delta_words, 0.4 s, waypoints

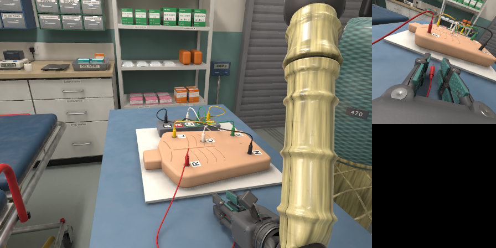R 108 404 450, -35 30 89, 93 0 37, 26. Base. Camera 435, 1 40 92, 100 -3 0

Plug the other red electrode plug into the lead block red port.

R down 2 away 2 tipaway 0 B500500500
